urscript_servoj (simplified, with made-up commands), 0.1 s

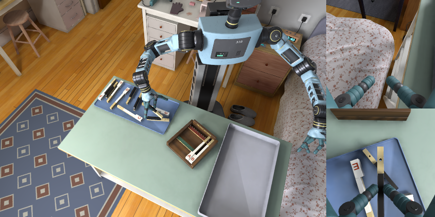R joints -43 37 53 124 79 -89 40, 306 -438 115, 35 30 -89, 65 -76 0, 112, tips 19 -88 118, 19 88 118, -19 10 132, -19 -10 132. L joints 38 51 -35 79 -121 48 -90, 663 366 125, 70 -15 -70, -20 -98 0, 112, tips 19 88 119, 19 -88 119, -19 -17 132, -19 17 131. Torso joints 736. Base. Camera 1061 -457 1254, -55 5 -83, 9 100 0
right: servoj([-0.7474, 0.6380, 0.9261, 2.1602, 1.3705, -1.5458, 0.6980])
right: rq_move(0)
right: set_thumb([0.019, -0.088, 0.118])
right: set_index([0.019, 0.088, 0.118])
right: set_middle([-0.019, 0.010, 0.132])
right: set_ring([-0.019, -0.010, 0.132])
left: servoj([0.6689, 0.8866, -0.6058, 1.3781, -2.1154, 0.8327, -1.5670])
left: rq_move(0)
left: set_thumb([0.019, 0.088, 0.119])
left: set_index([0.019, -0.088, 0.119])
left: set_middle([-0.019, -0.017, 0.132])
left: set_ring([-0.019, 0.017, 0.131])
set_torso([0.736])
set_base([0.000, 0.000, 0.0000])

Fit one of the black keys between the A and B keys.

right: servoj([-0.6419, 0.7895, 0.7525, 2.1150, 1.4196, -1.5320, 0.6367])
right: set_index([0.019, 0.089, 0.118])
right: set_middle([-0.019, -0.007, 0.124])
right: set_ring([-0.019, 0.007, 0.124])
left: servoj([0.6684, 0.8872, -0.6053, 1.3784, -2.1141, 0.8323, -1.5680])
left: set_middle([-0.019, -0.017, 0.131])
